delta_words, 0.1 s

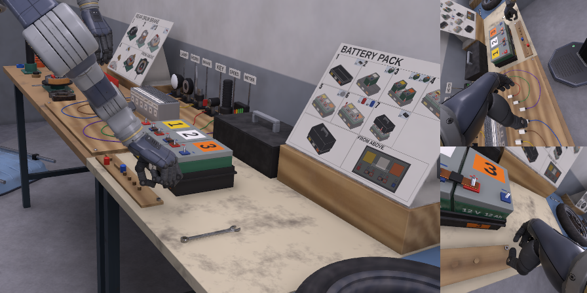R -115 497 1118, 0 100 1, 100 0 -4, 6, tips 17 32 106, 18 62 108, 6 43 74, -10 40 66, -22 39 60. L -393 283 1646, -19 97 18, -69 -26 67, 85, tips 15 3 124, 21 -97 125, 4 -97 125, -12 -98 122, -27 -94 107. Base. Camera 534, 2 32 95, 100 -6 0

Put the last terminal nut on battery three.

R down 5 away 1 cw 1 open 1t500500500i500500500m500500500r500500500l500500500 L right 0 tipaway 0 open 1t500500499i500500500m500500500r500500500l499497499 B500500500
